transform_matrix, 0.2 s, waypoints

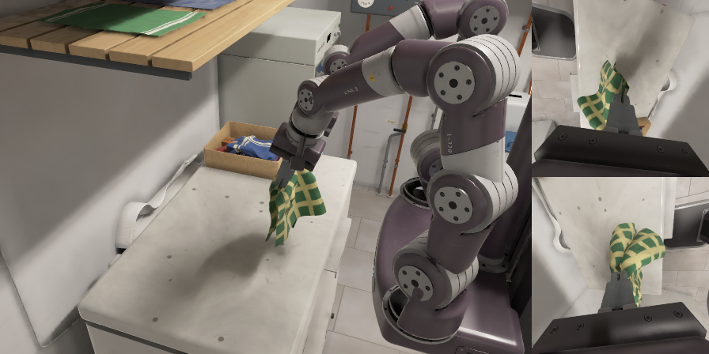R 369 -106 305, 30 10 -95, -95 0 -30, 3. L 368 16 303, 30 -14 -94, 95 1 31, 2. Base. Camera 162 770 812, 26 -80 -54, -95 -32 2
right matrix: 0.032 -0.954 0.300 0.369 -0.995 -0.001 0.103 -0.106 -0.098 -0.301 -0.948 0.305; gripper: 0.003
left matrix: 0.039 0.952 0.305 0.368 0.989 0.006 -0.145 0.016 -0.140 0.307 -0.941 0.303; gripper: 0.002
base: 0.000 0.000 0.000

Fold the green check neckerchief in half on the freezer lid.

right matrix: 0.034 -0.953 0.301 0.367 -0.993 0.002 0.120 -0.104 -0.115 -0.303 -0.946 0.305; gripper: 0.005
left matrix: 0.038 0.950 0.308 0.367 0.993 -0.001 -0.119 0.019 -0.113 0.311 -0.944 0.305; gripper: 0.000
